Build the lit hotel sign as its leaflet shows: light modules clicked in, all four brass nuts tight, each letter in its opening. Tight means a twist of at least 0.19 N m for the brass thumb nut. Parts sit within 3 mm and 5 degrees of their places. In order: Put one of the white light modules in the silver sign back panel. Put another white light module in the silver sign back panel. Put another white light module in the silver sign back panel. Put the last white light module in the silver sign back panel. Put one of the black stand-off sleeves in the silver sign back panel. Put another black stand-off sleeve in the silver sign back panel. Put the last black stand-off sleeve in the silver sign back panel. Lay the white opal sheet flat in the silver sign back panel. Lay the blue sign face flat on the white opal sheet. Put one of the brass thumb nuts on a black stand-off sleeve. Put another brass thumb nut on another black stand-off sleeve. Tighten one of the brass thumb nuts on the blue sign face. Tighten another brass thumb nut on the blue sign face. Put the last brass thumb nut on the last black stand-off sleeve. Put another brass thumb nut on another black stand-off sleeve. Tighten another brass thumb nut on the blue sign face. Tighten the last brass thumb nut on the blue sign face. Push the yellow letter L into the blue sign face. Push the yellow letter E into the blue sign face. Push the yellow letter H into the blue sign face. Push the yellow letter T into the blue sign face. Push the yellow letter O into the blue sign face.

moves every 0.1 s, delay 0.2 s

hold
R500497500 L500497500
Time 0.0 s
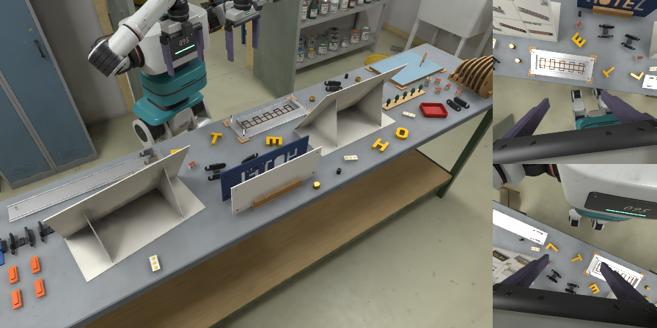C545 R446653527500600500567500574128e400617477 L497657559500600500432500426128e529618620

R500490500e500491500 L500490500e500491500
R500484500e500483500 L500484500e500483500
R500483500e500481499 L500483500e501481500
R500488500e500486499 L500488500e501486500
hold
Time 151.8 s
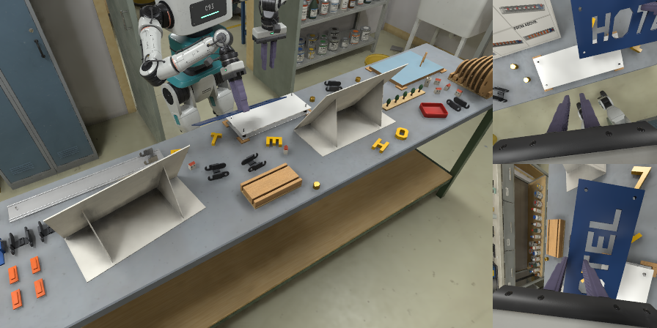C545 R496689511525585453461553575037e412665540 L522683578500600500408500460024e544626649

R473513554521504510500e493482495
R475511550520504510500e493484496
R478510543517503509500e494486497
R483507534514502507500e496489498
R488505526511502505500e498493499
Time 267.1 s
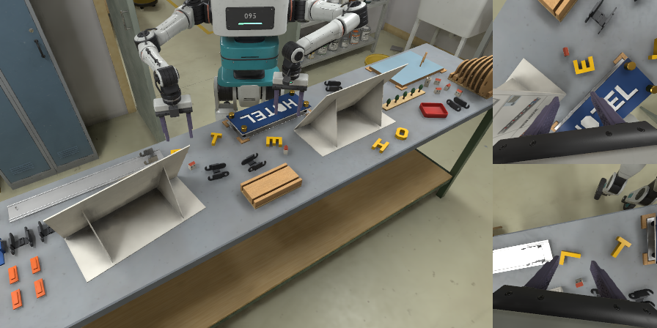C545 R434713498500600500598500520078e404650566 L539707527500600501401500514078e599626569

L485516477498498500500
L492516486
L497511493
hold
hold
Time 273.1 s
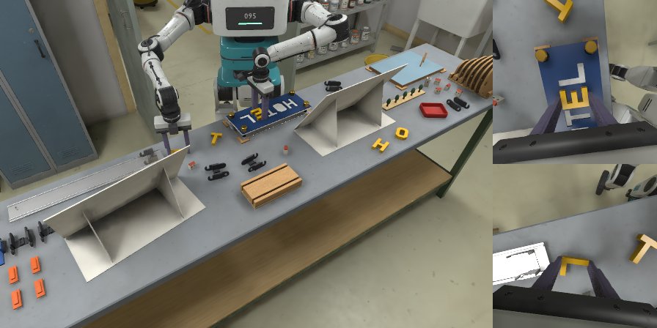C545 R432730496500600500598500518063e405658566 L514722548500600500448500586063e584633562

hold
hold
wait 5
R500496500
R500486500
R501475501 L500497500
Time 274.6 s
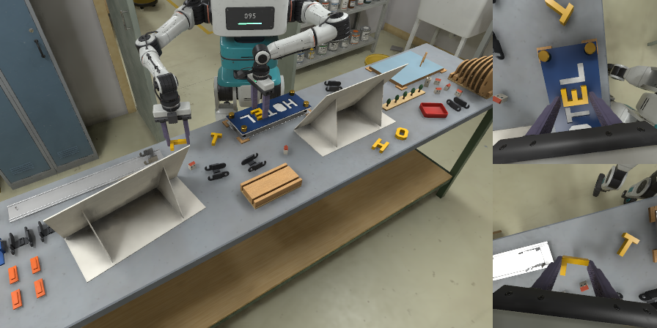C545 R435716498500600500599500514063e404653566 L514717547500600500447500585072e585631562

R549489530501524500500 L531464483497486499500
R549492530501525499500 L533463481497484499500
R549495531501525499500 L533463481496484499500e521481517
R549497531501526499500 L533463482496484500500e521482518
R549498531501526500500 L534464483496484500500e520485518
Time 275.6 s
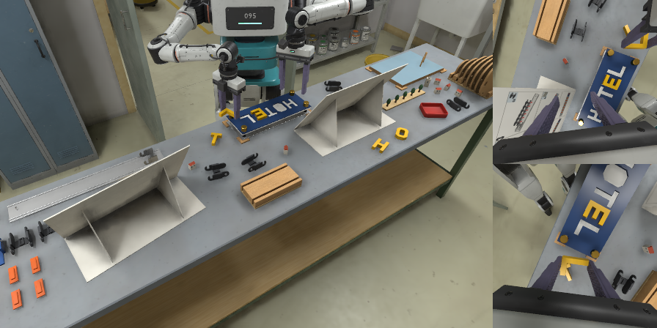C545 R486707530500600500573500432063e418654560 L546679530503599488411508545078e607615579

R527518517500512499500e517509498 L538470481496481503500
R513520509e509509500 L539472480496481504500
R504518503501502499500 L540475480496480504500
R501510500 L542480480496479505500
L544486480497479506500e508500509
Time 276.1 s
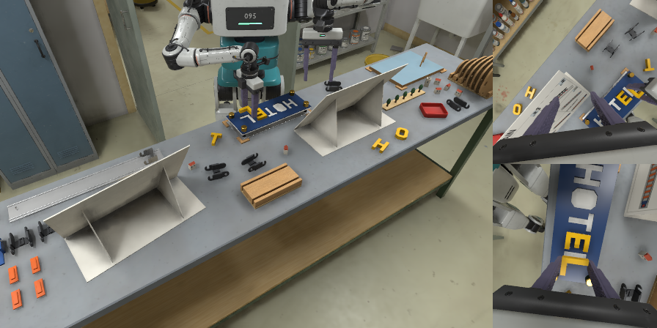C545 R503715541500600500553500415063e431659557 L567662520503598481401505511078e614612587

L545494480498479506500e506502506
L545503481499479506500e506506503
L544513483501480506500
L543522486502482506500
L541530490504484505500
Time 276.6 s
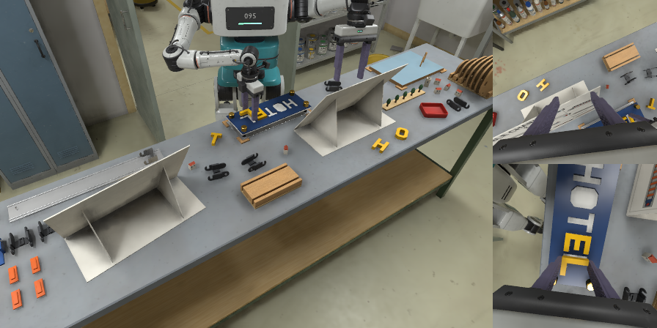C545 R503717541500600500552500415063e431660558 L591656509500597477404493472078e618613590

L538535493505486503500
L535539496506487502500
L533541498506488501500
L531543499506489500500
L529545501506490500500
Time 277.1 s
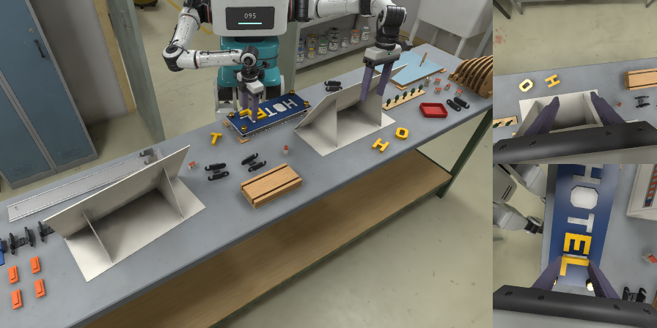C545 R503717541500600500552500415063e430660558 L612672504497599486418489444078e620622587

L528545502505491499500
L527543503505492499500
L523538503504492499500
L519533502503493498500
L515526502502495498500
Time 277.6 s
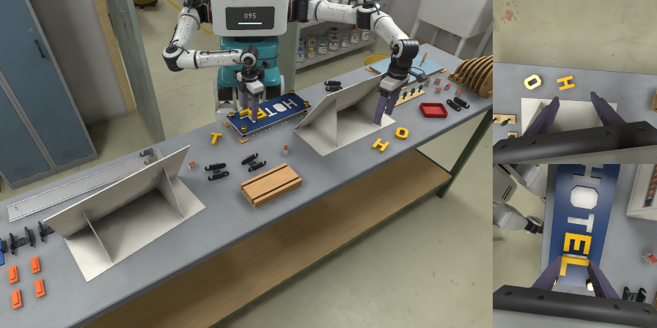C545 R503717541500600500552500415063e430660558 L628696505498600496430496429078e618632581

L510518502501497499500
L505509501
L502502500
hold
hold
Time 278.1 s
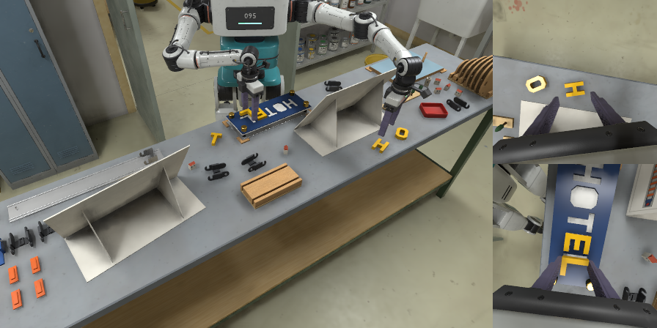C545 R503717541500600501552500415063e431660558 L635709506499600500436500423078e616638578

Le499496499
hold
Le497491498
hold
Le497492498
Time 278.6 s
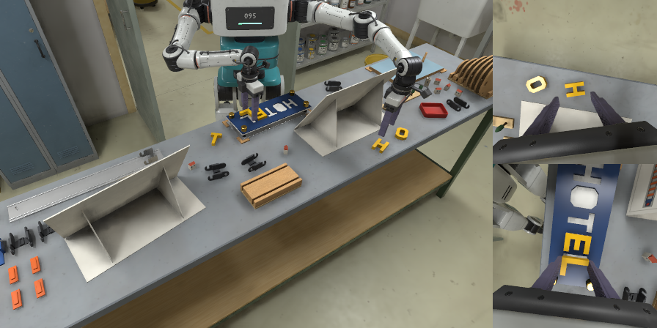C545 R503717541500600501552500415063e431660558 L635709506500600500436500423078e615637578

hold
hold
hold
hold
R500503500
R500506501
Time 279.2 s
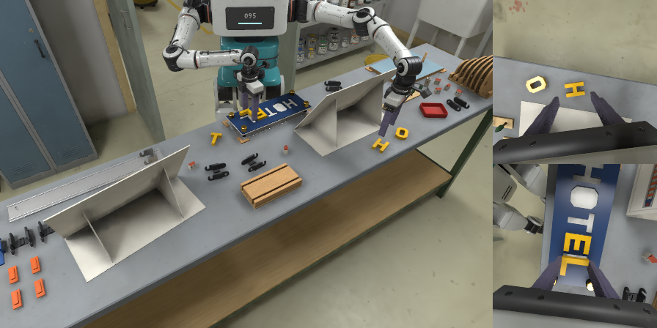C545 R503717541500600501552500415063e431660558 L635709506500600500436500423078e614634578

R500508501
R500508500
R500507499
R500506500
hold
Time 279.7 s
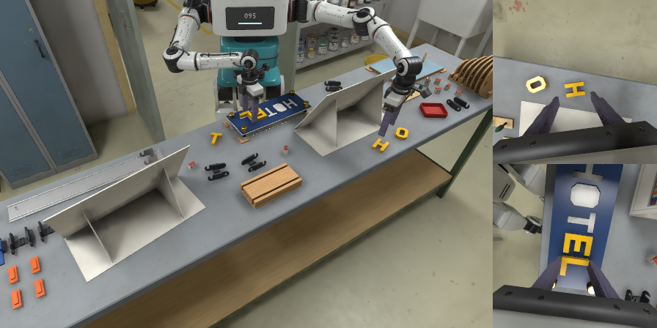C545 R503721541500600501552500415063e430662558 L635709506500600500436500423078e614634578

hold
hold
R500500500499500500514 L500509499
R500500500499500500509 L500518499
L501526499
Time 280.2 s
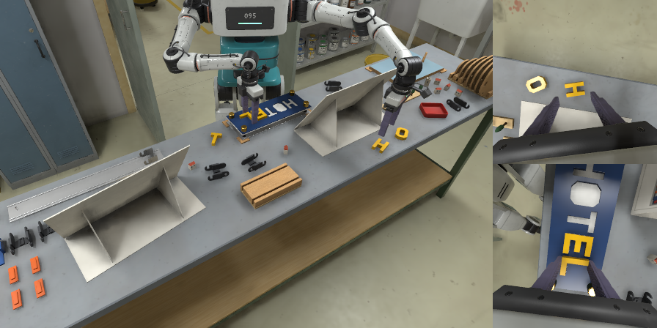C545 R503722541500600500552500415063e430662558 L635709506500600500436500423078e614634578

L501530499500500499500
L500531499
L500529499
L500524499500500500500
R500498500 L501517500
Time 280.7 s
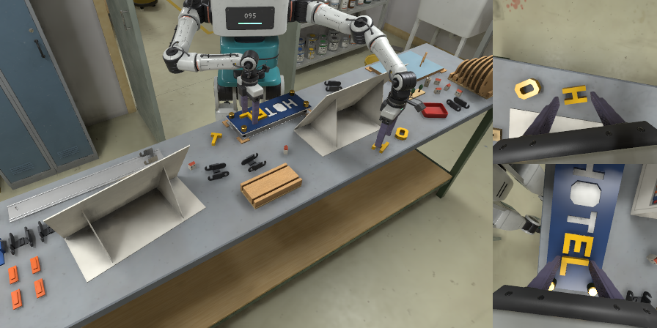C545 R503722541500600500552500415072e430662558 L636724505500600500436500423078e613641576

R500489500 L500509500
R499479499500498500500 L500504500500500500473
R495473497500488500500
R488473492501477500506
R480478487501465500500
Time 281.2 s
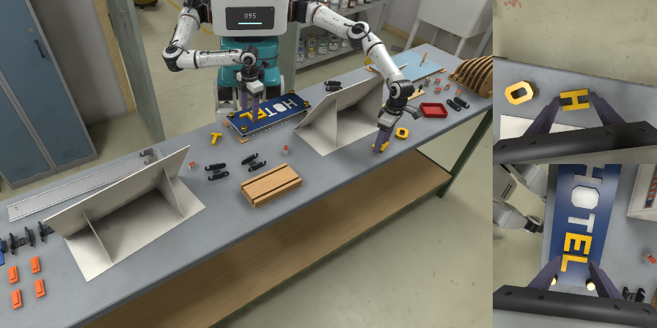C545 R503716541500600500555500417072e430660558 L636730505500600500436500423078e611646574

R474485483500457501500 L500500500
R473491482500454500500
R473495483500453500500
R473498483500453500500e481493505
R474500483500452501500e483492505
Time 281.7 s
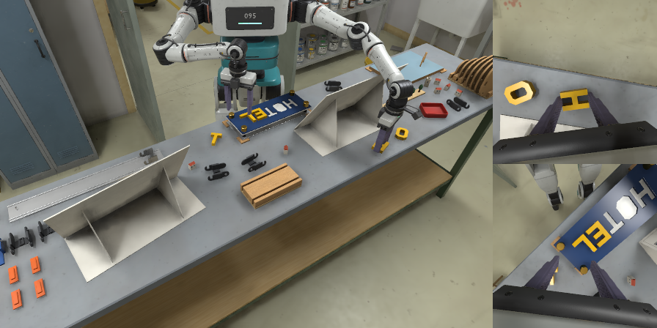C545 R491707533500600500597500474078e422654558 L636731505500600500436500423063e611647574

R474501483500452501500
R474503483500453500500
R474505483500453500500
R474507483499454500500
R475511484499458500500
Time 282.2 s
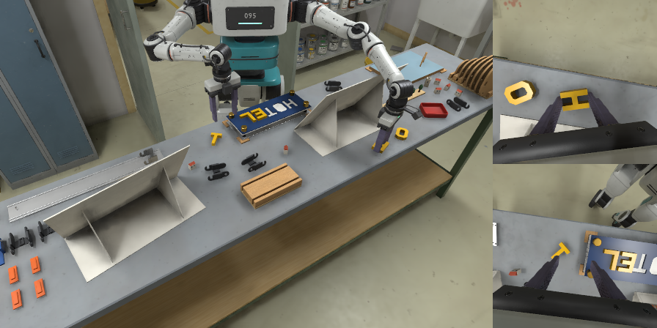C545 R476707524500600501581499559078e413651561 L636731505500600500436500423063e611646574

R478514486500464500500
R485516490500472501500
R491515494499480501500e495502503
R496509498499490500500
R499503499
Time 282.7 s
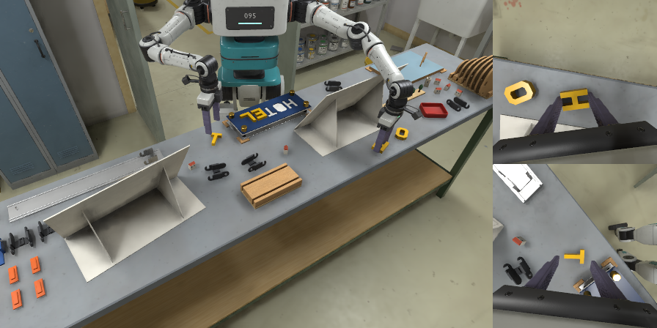C545 R466714517500600501526499596078e408653564 L636731505500600500436500423063e611646574

hold
R500500500500500500500
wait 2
R502508500500499500500 L500490500
R504518500500498500500 L500479500
R505525500 L500469500
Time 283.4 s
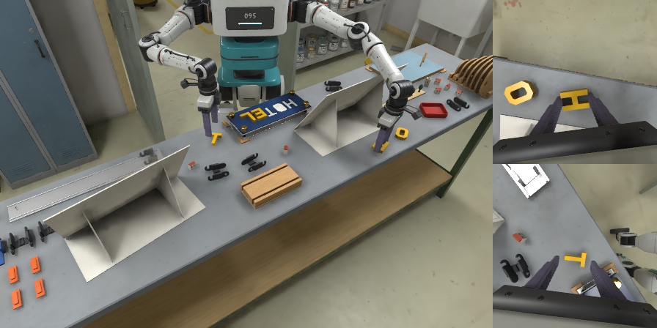C545 R465716516500600500521500598078e407653564 L636730505500600500436501423063e611647574

R505526500500499500500 L499463500500501500500
R503524501500499500500 L497456500499502501500
R500518500 L493451499498504501500
R500510500 L489449499497508501500
R500504500499500500473 L484449499495511502500
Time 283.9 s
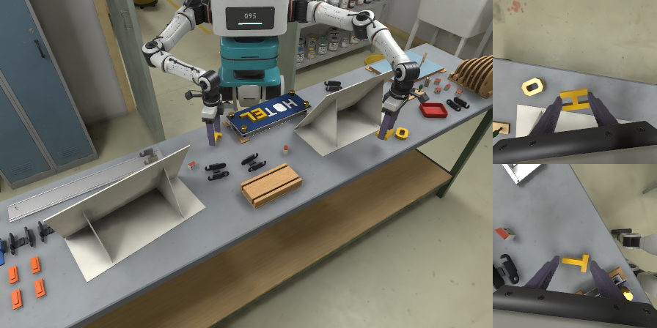C545 R467729516500600500518500598078e409659564 L635711505500600499434499425063e614637577

L483450499493512502500
R500500500500500500500 L482450500492512501500
L481451501492512500500
L479451502492513499500
L478453504492514498500
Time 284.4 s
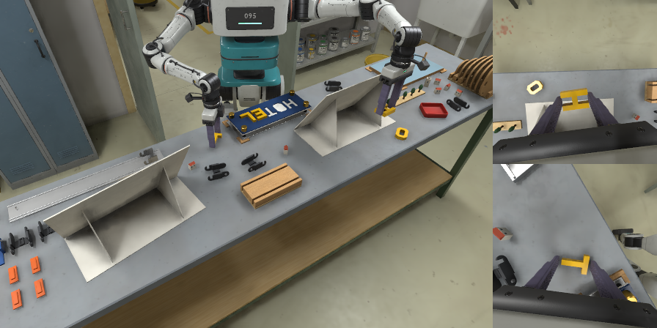C545 R467730516500600500518500598070e409660565 L626683505497599487420490441063e620623587

L476455507492515498500
L473458511492516497500
L470463515493518496500
L466472520495520494500
L463482525497521493500e505493516
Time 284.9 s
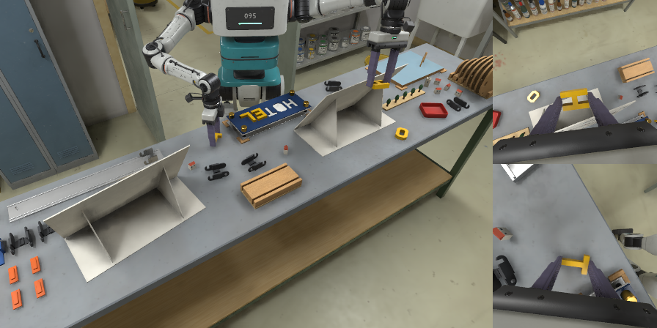C545 R467730516500600500518500598063e409660565 L613658509497596472406487468063e625616598

L462495528499522493500e505496514
L463507530501522493500e505499511
L464517531503521493500e505503507
L466524531504520493500e504505503
L468529529505519494500e503505501
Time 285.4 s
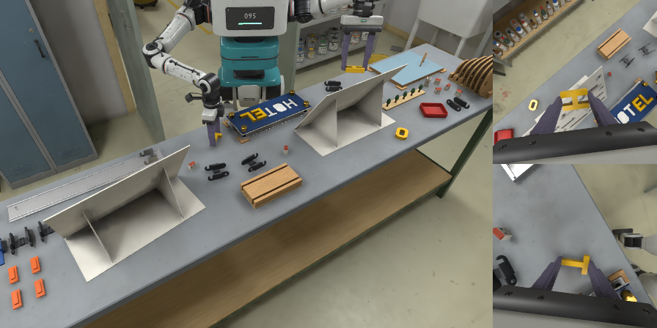C545 R467730516500600500518500598063e409660564 L593654523498595469400501507063e628613606

L469533528505518495500e501505498
L471536528506517496500e500505496
L472536528506517496500e499504494
L473537527506516496500e498503492
L474538527506515497500e496503489
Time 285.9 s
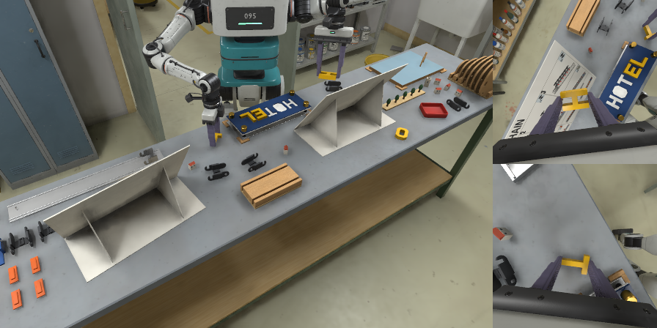C545 R467730516500600500518500598063e409661565 L576671539500597478409509541063e629616606

L474538527506515498500e495504487
L475538527506515498500e494504485
L475539527506515498500e492504482
L475539526506515499500e490504480
L476537526506514500500e488505479
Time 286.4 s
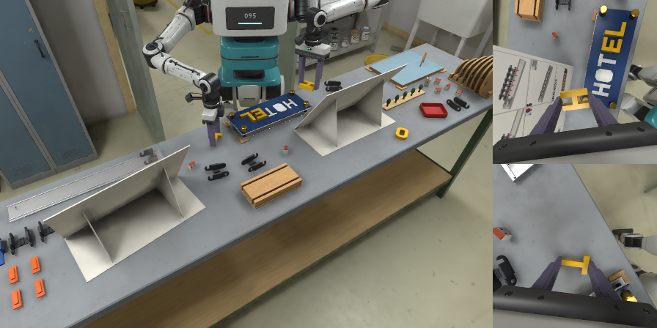C545 R467730516500600500518500598063e409660565 L562692553501599488426509566063e627617600

L478535525506513500500
L481531523505512500500
L484527519504510501500
L491523511502506501500
L497519504
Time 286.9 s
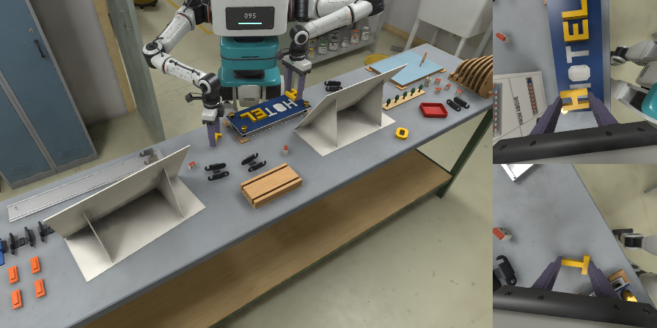C545 R467730516500600500518500598063e409660565 L550711567501600498445502583063e620620588

L499510500
L500503500
L500500500
hold
Le501504502
L500503500
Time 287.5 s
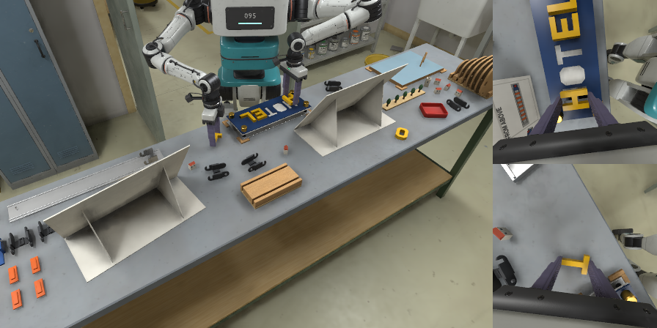C545 R467730516500600500518500598063e409660565 L549717569500600499447501585063e618624584

L500506501500501500500
R500500500 L499507501
L499508501
L500508500
L500507500
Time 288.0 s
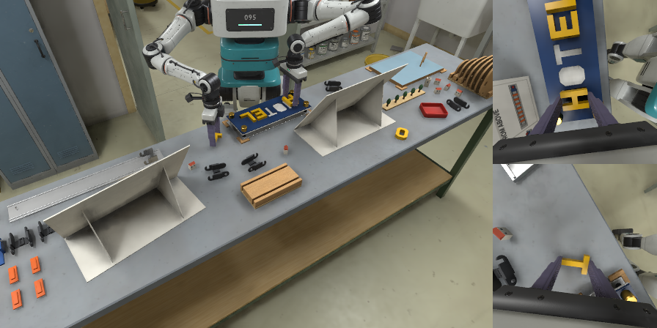C545 R467730516500600500518500598063e409661564 L548720569500600499448501585063e617626583

hold
L500501500
L500501500500500500500
hold
R500498500 L500501500500500500514
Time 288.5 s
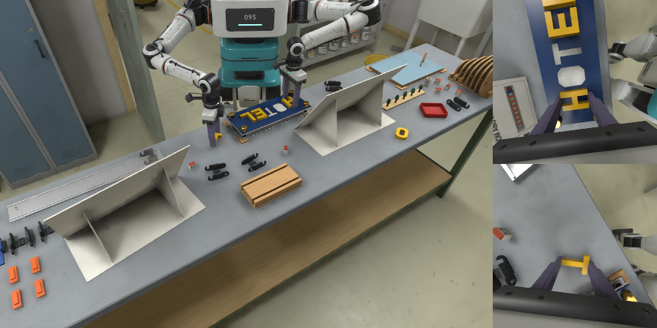C545 R467730516500600500518500598063e409661564 L548722569500600500448500586063e617627583

R500489500 L500501500500500500509
R500478500500501500500
R501469500500505500500
R502466501500512500500
R508470500500526500500
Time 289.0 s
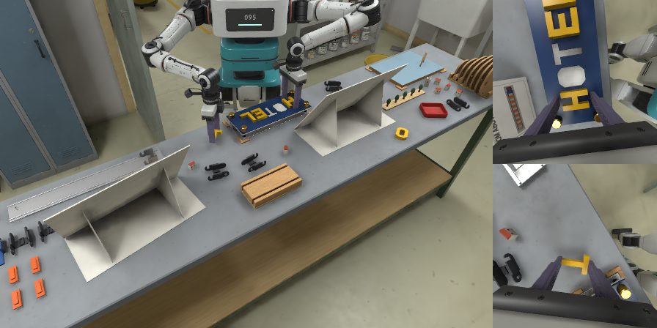C545 R467724516500600500520500598063e409659564 L548722569500600500448500586076e617628583

R514479501501538500500
R518486502501544500500e514495493
R519490503500546500500e514494493 L501499500
R519492502500547500500 L501490501
R519494502500547500500 L500478500500498500500
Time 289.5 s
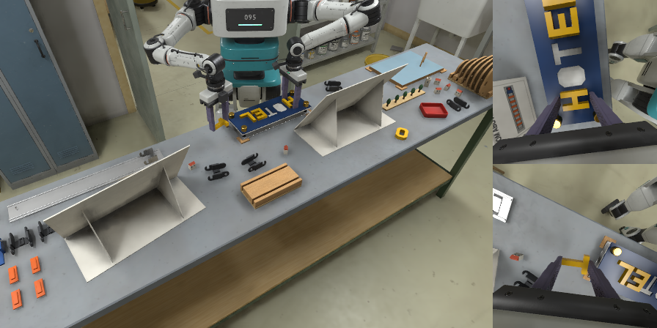C545 R473711517500600500573500569063e413655562 L548722569500600500448500586072e617628583

R519495503500546500500 L501467499500490500500e503482511
R519496503500546500500 L504461499500480500506
R520497502500546499500 L510458499500468500500
R521498502500545499500 L515458499500459500500
R520498502500541500500e516499496 L519460498500455499500e512486525
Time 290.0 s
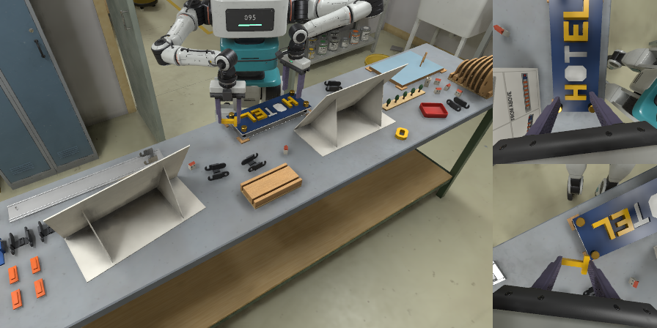C545 R484708518500600500599500488063e421654559 L550707569500600500431500573072e619621588

R519498503500535500500e515497496 L522464498501453499500e513487527
R517498502500528500500 L525467498501452500500e513494527
R514499502500521499500 L527469498501452500500e513499526
R507500501499511500500 L529471498500452499500e512500525
R502501500499503500500 L530472498500452499500e511502523
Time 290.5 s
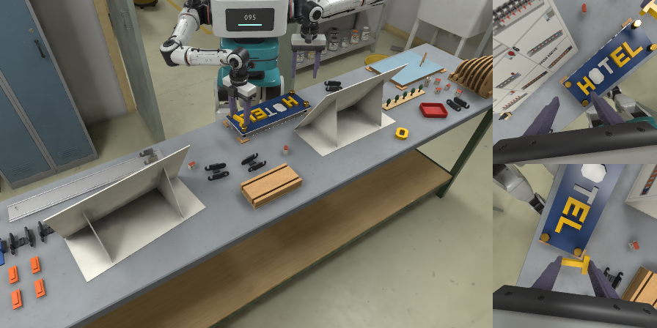C545 R494707520500600500571500430063e430654557 L562686568500600500400500494078e627616602

L533474497500453500500e510505522
L536476496501454500500e509507520
L535480497501460499500e508508517
L533484497500467499500e507508515
L529490497500475499500
